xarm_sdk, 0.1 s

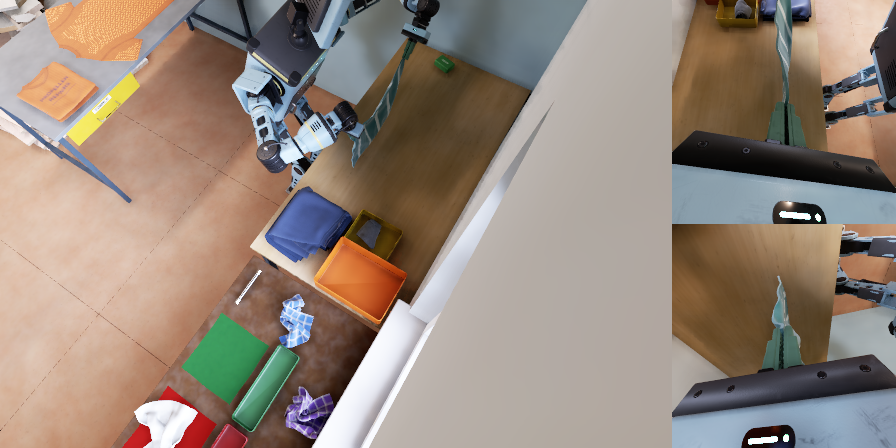R 451 -178 303, -1 26 -97, -100 0 1, 3. L 460 257 363, -2 -71 -70, -98 16 -14, 2. Base. Camera 960 -1039 1725, -23 32 -92, 85 53 -3
right.set_servo_cartesian([451.1, -178.3, 302.7, 179.6, 15.1, -89.9])
right.set_gripper_position(20)
left.set_servo_cartesian([459.7, 256.6, 362.6, -168.5, -44.4, -107.6])
left.set_gripper_position(16)
base.move(0.0, 0.0, 0.0)

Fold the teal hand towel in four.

right.set_servo_cartesian([449.6, -183.7, 318.4, 179.8, 12.0, -90.4])
right.set_gripper_position(3)
left.set_servo_cartesian([455.2, 255.3, 348.4, -174.0, -45.4, -98.7])
left.set_gripper_position(0)
